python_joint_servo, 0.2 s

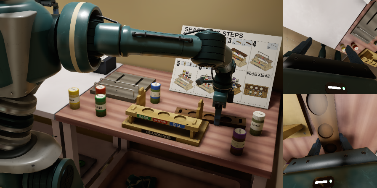R joints 64 85 -93 74 -84 62 85, 345 -615 833, 0 0 -100, 99 -14 0, 57. L joints 109 28 -94 88 -74 95 -120, 484 111 1119, 0 0 -100, 0 -100 0, 110. Torso joints 429. Base. Camera -719 -487 1446, 88 14 -45, 16 -99 2
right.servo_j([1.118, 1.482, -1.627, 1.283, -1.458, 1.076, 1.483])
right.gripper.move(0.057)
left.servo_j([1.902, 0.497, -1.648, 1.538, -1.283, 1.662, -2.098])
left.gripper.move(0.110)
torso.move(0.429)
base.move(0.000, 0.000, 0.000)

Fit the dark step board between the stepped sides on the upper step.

right.servo_j([1.138, 1.500, -1.608, 1.308, -1.473, 1.112, 1.473])
right.gripper.move(0.048)
left.servo_j([1.902, 0.498, -1.648, 1.540, -1.283, 1.661, -2.097])
